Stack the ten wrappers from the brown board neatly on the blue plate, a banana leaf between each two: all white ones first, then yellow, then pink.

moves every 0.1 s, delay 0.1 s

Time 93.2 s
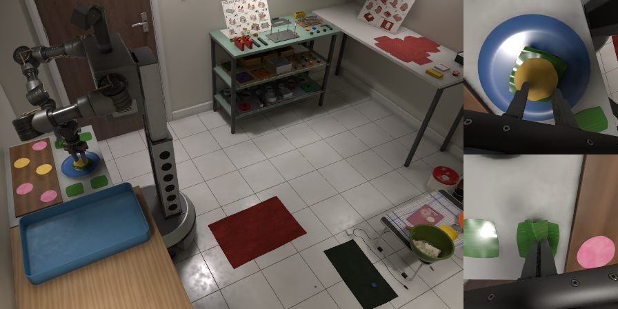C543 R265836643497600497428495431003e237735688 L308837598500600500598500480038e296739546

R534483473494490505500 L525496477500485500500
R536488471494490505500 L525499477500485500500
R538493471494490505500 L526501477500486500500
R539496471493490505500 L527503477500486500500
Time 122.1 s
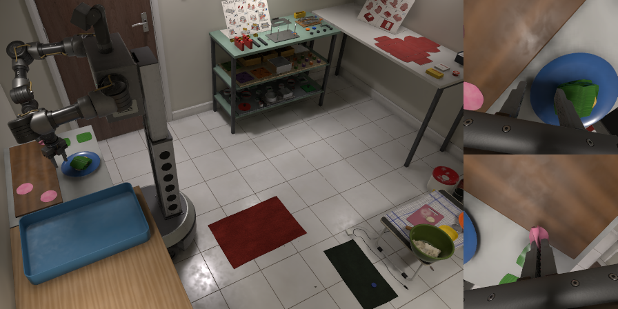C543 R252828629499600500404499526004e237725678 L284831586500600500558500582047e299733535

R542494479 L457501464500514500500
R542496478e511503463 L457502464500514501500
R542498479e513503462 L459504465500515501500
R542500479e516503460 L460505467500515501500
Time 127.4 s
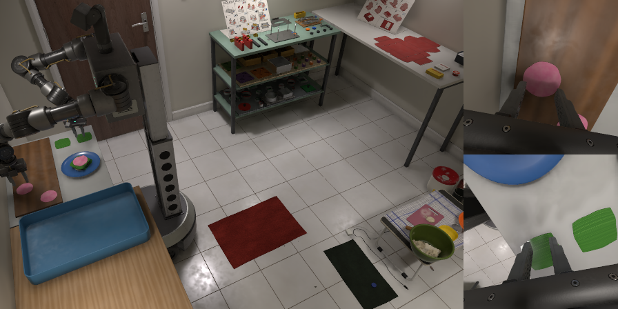C543 R290836653500600499405500469029e239741677 L247834556500600500590500544047e296730539

R494504524501484500500
R497502512501490500500
hold
hold
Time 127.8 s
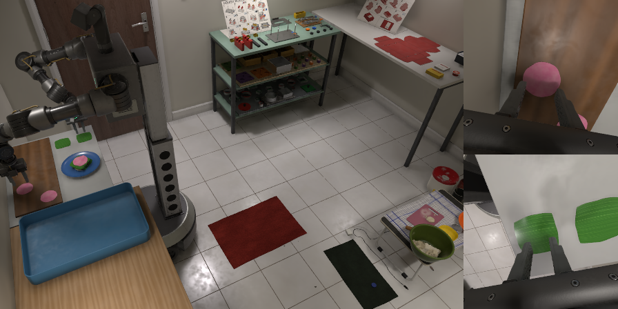C543 R288837660500600500411500455029e238743686 L247834556500600500590500544047e296730539

hold
R500510499500501500500
R500520500e506524513
R500522500500502500500e507526516
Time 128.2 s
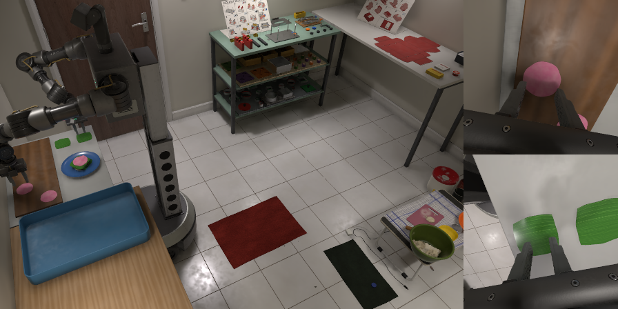C543 R288840660500600500411500455029e238744686 L248834556500600500590500544047e296730539

R500518500e505518511
R500513500
R501509500
hold
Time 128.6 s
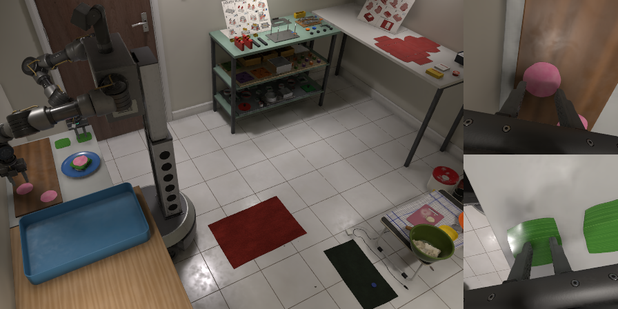C543 R288847660500600500410501457029e241752691 L247834556500600500590500544047e296730539

hold
hold
R500502500500500500490
R500502501500500500490
R500502501500500500490
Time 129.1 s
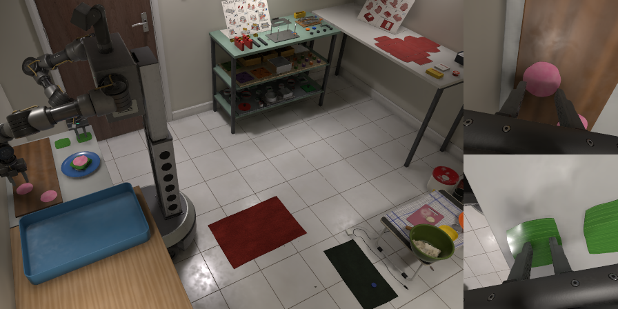C543 R288847660500600500410500457027e241753691 L248834556500600500590500544047e296730539

R500502501500500500491
R499502501500501500491
R499502501500501500495
R500502501500500500500
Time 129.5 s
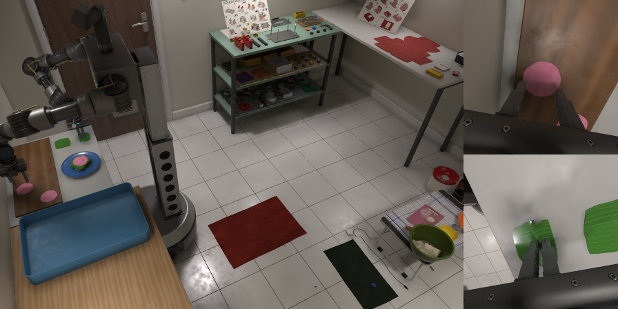C543 R288847660500600500410500457003e241753692 L248834556500600500590500544047e296730539

hold
R500502501
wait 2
R501491500
R502479497500499500500
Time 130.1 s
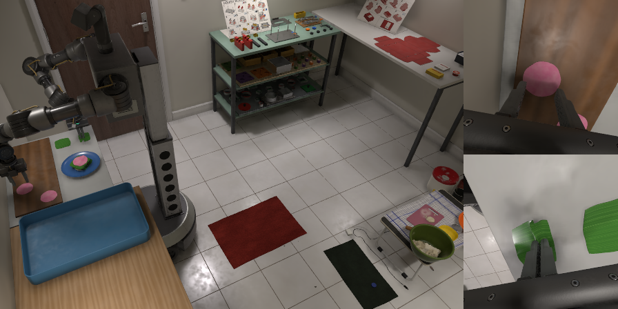C543 R288847660500600500410500457003e241753692 L248834556500600500590500544047e296730539

R503468489498493503500
R507462480496486507500e499471441
R512465468495483508500e509463414
R516471459495483508500e522460400
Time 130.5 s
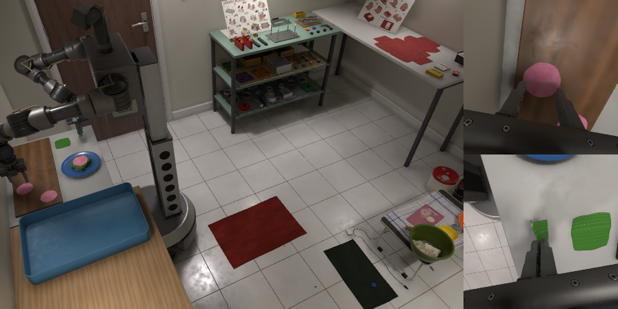C543 R291832652493600494418490443003e240740669 L247834557500600500590500544047e296730539

R518480454495483508500e534467405
R519487452494483507500e538479426
R520493451493483507500
R520498451493483506500
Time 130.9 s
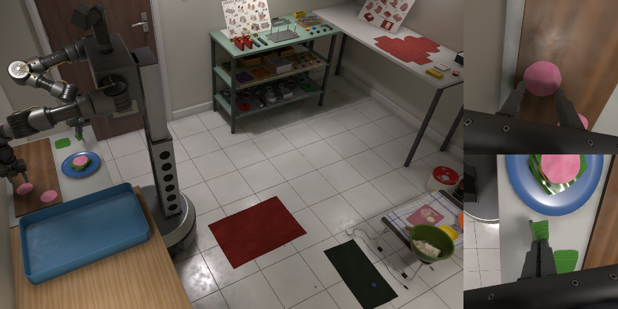C543 R298825634486598484434479428003e251731641 L248834556500600500590500544047e296730539

R520501452492482505500
R518502456492483505500
R514502465491483505500
R510502476491484504500
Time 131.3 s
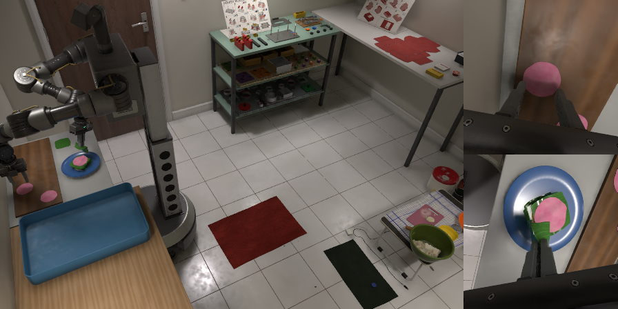C543 R306826614484594469457465417003e263732627 L247834556500600500590500544047e296730539

R506501488494490502500
hold
R500500500
hold
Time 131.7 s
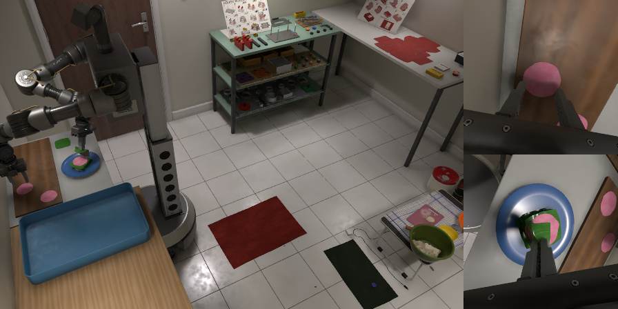C543 R307826610485591461468458415003e263735627 L247834556500600500590500544047e296730539

hold
R497510490 L501505500
R493520480 L501510500
R490521477 L500514500
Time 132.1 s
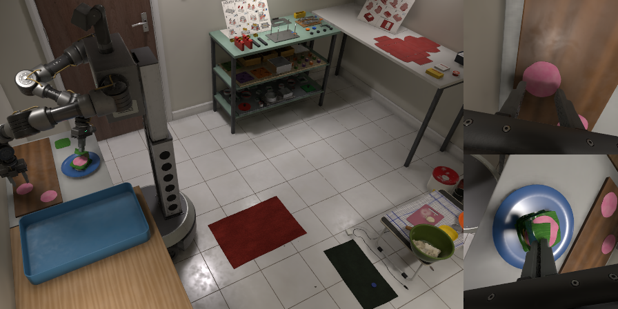C543 R307829607485591461468459415003e262737629 L248835556500600500590500544047e296731539

R491517480501499499500 L499514500
R495514487507499497500 L501513500
R499512495514500495500 L501511500e501513503
R501511499517500494500 L501509500e501512502
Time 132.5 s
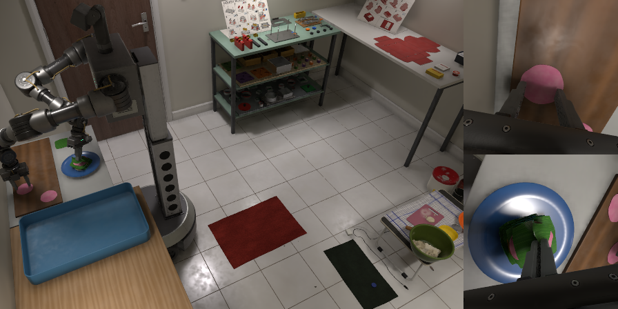C543 R304836600488594468467466412003e257744636 L248841556500600500590500544047e297735541

R501510500518500493500 L501507500e501511501
R500508501518500493500 L500505500
R500506502517500494500 L499505500
R501504501510500496500
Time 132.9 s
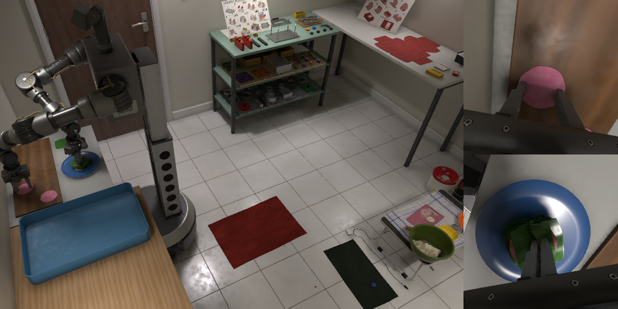C543 R304840600499600496465496406003e260743632 L248844556500600500590500544047e297740542

hold
R500502501501500500500
hold
hold
